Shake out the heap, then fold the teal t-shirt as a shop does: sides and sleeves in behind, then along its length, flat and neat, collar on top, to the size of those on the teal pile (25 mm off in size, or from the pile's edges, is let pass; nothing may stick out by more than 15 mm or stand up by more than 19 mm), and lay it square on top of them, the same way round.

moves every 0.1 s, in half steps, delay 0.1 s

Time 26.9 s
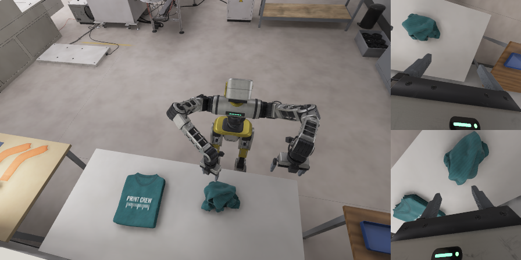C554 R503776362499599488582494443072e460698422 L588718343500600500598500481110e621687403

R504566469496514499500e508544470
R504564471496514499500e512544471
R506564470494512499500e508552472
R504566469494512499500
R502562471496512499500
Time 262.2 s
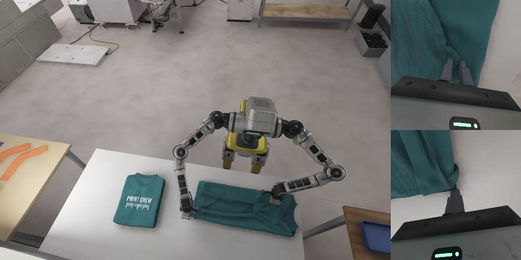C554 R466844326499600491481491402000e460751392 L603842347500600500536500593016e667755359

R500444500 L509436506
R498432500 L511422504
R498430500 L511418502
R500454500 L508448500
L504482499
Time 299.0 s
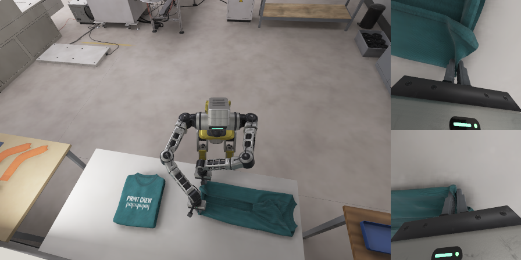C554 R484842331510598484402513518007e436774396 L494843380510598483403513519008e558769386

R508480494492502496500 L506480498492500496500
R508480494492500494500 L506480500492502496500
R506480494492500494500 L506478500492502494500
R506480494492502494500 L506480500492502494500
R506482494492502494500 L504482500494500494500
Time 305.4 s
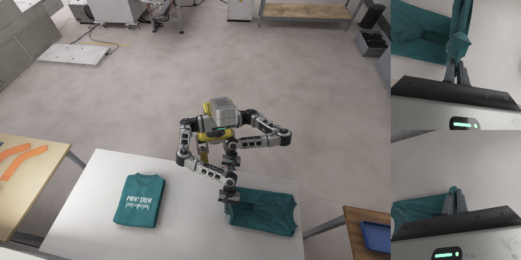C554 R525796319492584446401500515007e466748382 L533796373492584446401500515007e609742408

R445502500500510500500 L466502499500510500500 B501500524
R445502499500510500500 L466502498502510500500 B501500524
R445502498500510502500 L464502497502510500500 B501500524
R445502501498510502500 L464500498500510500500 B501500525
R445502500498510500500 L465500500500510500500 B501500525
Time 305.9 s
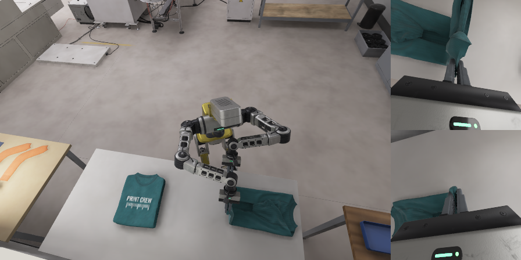C554 R526796319492584446401500515007e464747377 L534796373492584447401500515007e609743412

R445502498500510500500 L465500499500510500500 B501500525
R444500499500510500500 L463500498500510500500 B500500524
R444500500499510502500 L463500498500510500500 B500500524
R444502499499510502500 L463500499502510501500 B501500524
R446502499500510500500e461494508 L465500499502510501500 B501500523
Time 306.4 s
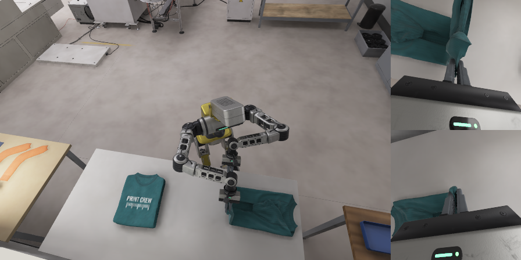C554 R526796319492584446401500514007e462747373 L534796373493584446401501514007e608743417

R446502498500510500500 L465502498500510500500 B501500522
R445500499500510500500 L466502500500510500500 B501500522
R449502499499510502500 L468502500500510500500 B500500521
R451502499499510502500 L468502498500508500500 B500500520
R450500500500508500500 L468500499500508500500 B501500519
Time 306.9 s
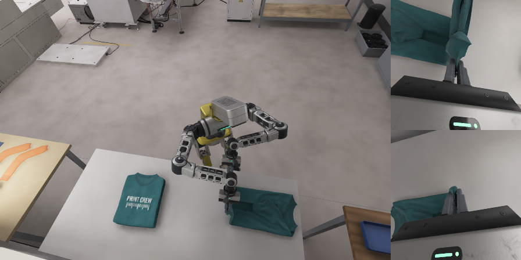C554 R526796319492584446401500515007e461747369 L533796373492584446401500515007e607744421

R452502498500508500500 L468500499502508501500 B501500519
R457504498499508502500 L472500498502508501500 B500500518
R458502500499508502500 L474500499500508500500e483494494 B500500516
R457500501500508500500 L473500500500508500500 B501500514
R461502498500508500500 L474502498500506500500 B501500513
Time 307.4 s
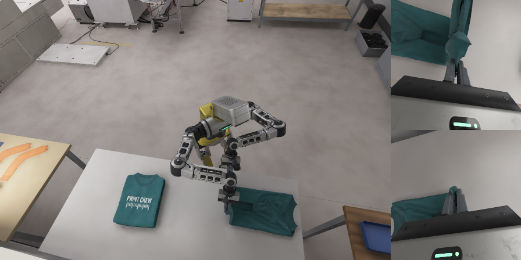C554 R524796319491584446401500516007e459747366 L533796373492584446401500516007e606744424

R465502497500506500500 L478502500502506501500 B500500513
R470500500499506502500 L481500501502506501500 B500500511
R470500500 L481500501500506500500 B500500509
R473502499500504500500 L482502499 B500500508
R476502498500504500500 L485502498500504500500 B500500507
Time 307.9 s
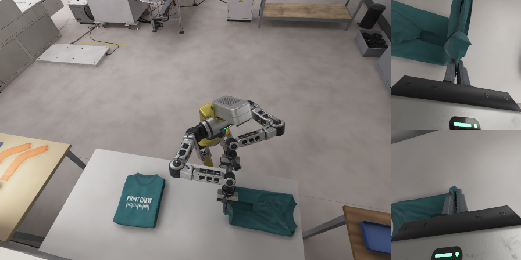C554 R523796319491584446401500516007e458748365 L532796373491584446401500517007e605744426

R479500500498504499500 L488500500 B500500505
R484500500 L490500501 B500500503
R487502499499502502500 L490502501503502499500
R488502497499504502500 L493502500
R492502498 L496502500500502500500
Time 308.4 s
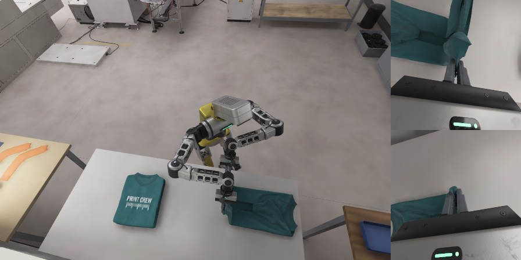C554 R520796319490584446402500518007e456749365 L530796373491584447402500518007e603744426

R494502499 L497500501
R496500500500500500500
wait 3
R500500500 L500500500
hold
R514492496 L515490498500500500500
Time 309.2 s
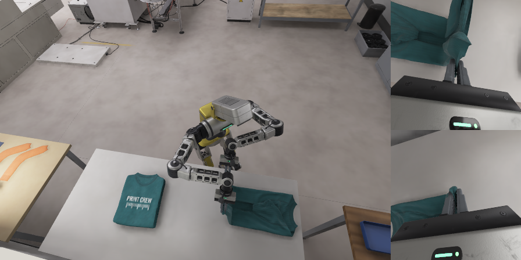C554 R520796319490584446402500519007e455749365 L530796373490584447402500518007e603744426

R536478491497500501500 L538476495497500501500
R552470487495500501500 L554468490495500501500
R557470487495500501500 L559470491
R554476488495500501500 L556474491497500501500
R554482488 L554480490495500501500
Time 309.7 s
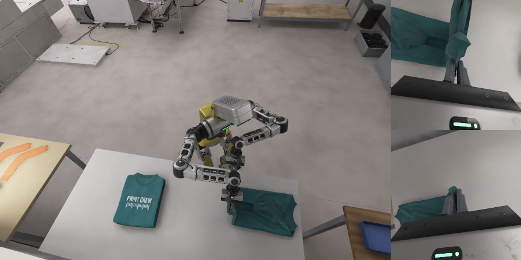C554 R529790317490582444402500519007e464746363 L540790371490582444402500519007e611743431

R554486488495500501500 L556486491495500501500
R552490487493500500500 L556490491496500500500
R552492487492500502500 L554492490496500500500
R550494486492500502500 L553494489495500501500
R552496487492500502500 L554496490495500501500
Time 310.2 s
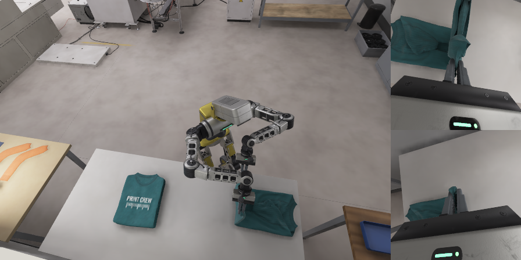C554 R545786314489579440402500519007e483744363 L555786368489579440402500519007e624746440

R552498487493500500500 L554496490495500501500
R552500487495500501500 L553498489496500502500
R550502486495500504500 L554502490498500503500
R552506487497500505500 L554506490497498505500
R552510487497500505500 L556510489499498506500
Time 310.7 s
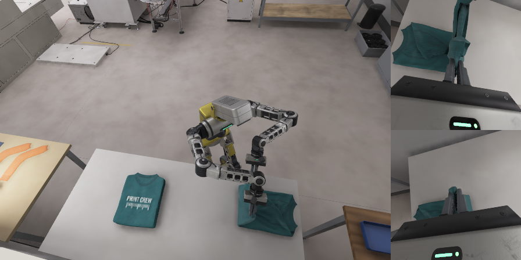C554 R558785311487577437402499519007e495744364 L568785366487576436402499519007e631749447

R553514485496498507500 L556514489500500504500e525518529
R551516484 L554516490500500504500e524516530
R538512490496500502500 L541512494498500503500
L520506498
R500502496497500501500
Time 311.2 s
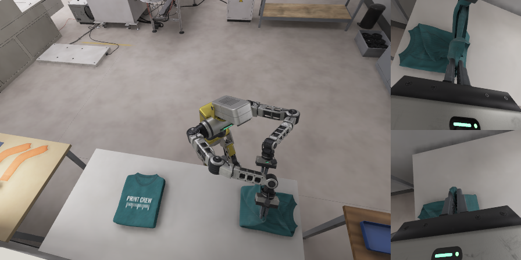C554 R572788309484575436402495519007e513749369 L582788363484574435402495519007e637754454

L500502500
hold
E499499
E485488
E462470
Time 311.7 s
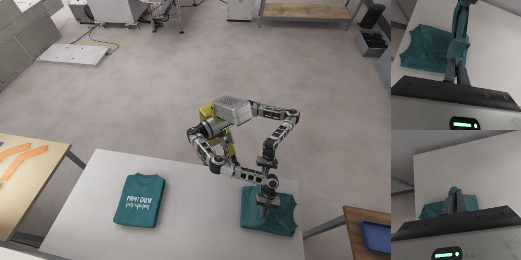C554 R572788309484574435402495519007e513749370 L582788363484574435402495519007e638754454

E442454
E442454
E461468
hold
hold
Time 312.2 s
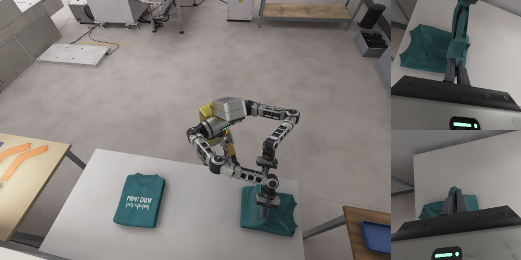C554 R572788309484574435402495519007e513749370 L582788363484574435402495519007e638754454

hold
hold
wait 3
R493500496 L498502499 B500500502
L496502499 B500500504
R491500495500502500500 L497502497 B500500506
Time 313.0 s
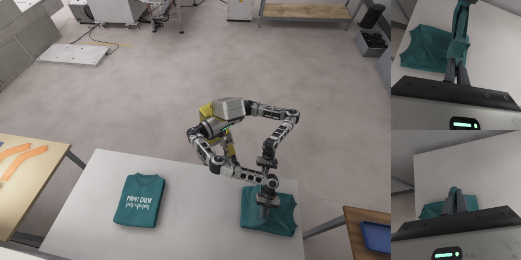C554 R572788309484574435402495518007e513749369 L582788363484574434402495518007e637754454

R487502494 L495502496502502501500 B500500508
R483502493499502502500 L491502495 B500500511
R480500492498504501500 L489500495500504500500 B500500513
R474500490498506499500 L486500491500504500500 B500500515
R468500488500506500500 L482502490502504501500 B500500517
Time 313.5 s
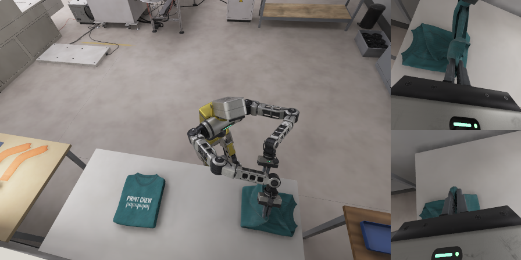C554 R575788310485574435402495517007e515749368 L584788364485574434402495517007e637754456

R465500486500506500500 L479502489502506501500 B500500519
R460500486500506500500 L477502488500506500500 B500500520
R454500485497508501500 L473502486500508500500 B500500521
R451502483497508501500 L470502482501508498500 B500500522
R449502482500508500500 L469500481501508498500 B500500522
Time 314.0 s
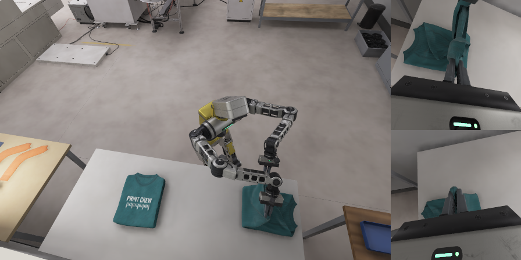C554 R577788311486574434401495515007e515748364 L586788365486574434401495516007e635754460

R448500480500510500500e464490487 L468500482500508500500 B500500523
R445500480500510500500 L467502481502508501500 B500500524
R447500482500510500500 L467502480502508501500 B500500524
R445502480500510500500 L465502481500510500500 B500500523
R443502480499510502500 L465500480500510500500 B500500523
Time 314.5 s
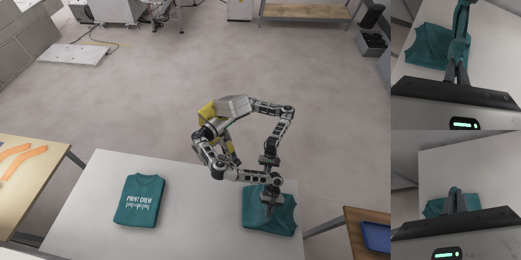C554 R579788311487575435401495515007e515746360 L586788366487574434401495515007e632754462

R442502481499510502500 L466500479500510500500 B500500522
R444500481500508500500 L465502481500508500500 B500500521
R447500481500508500500 L467502481500508500500 B500500520
R449502481497510501500 L469502482502508501500 B500500519
R452502482497510501500 L470502484502508501500 B500500517
